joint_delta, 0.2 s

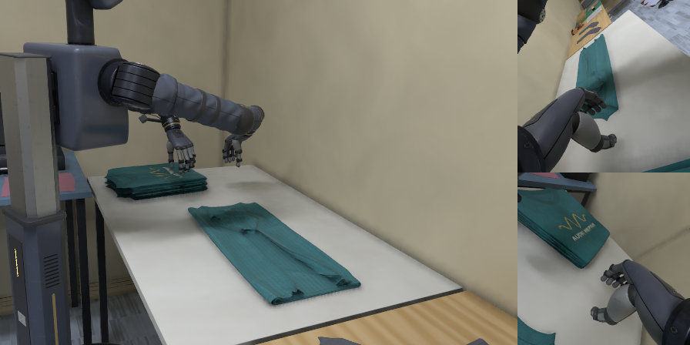R joints 70 16 -76 54 98 -59 -51, 644 -30 140, 0 0 -100, 21 98 0, 55, tips 15 11 124, 21 81 126, 4 82 125, -13 82 122, -27 84 110. L joints 69 38 -89 107 93 -53 -38, 416 29 143, 0 0 -100, 17 99 0, 55, tips 15 -12 124, 21 -82 125, 4 -82 125, -13 -82 122, -28 -84 109. Torso joints 771. Base. Camera -670 -1262 603, 74 62 -27, 65 -76 5

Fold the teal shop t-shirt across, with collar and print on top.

R501499499501498500503499t500500500i500500500m500500500r500500500l500500500 L500503501502501500498499i500500500m500500500r500500500l500501500 B500500454
